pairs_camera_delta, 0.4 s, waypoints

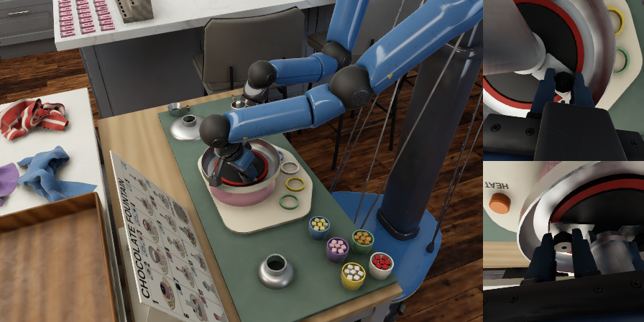R -18 -43 1165, -33 87 36, 62 49 -61, 24. L 17 31 1078, 34 44 83, 75 40 -52, 24. Base. Camera 835, -3 -76 -64

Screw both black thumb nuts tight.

R: position x=-2 y=+1 z=-1 rotation rx=-0.5 ry=+0.2 rz=-0.2 grip=+15 | L: position x=-2 y=+2 z=-2 rotation rx=+0.1 ry=+0.4 rz=+0.4 grip=+15 | base forward=+0 left=+0 turn_left=+0.0
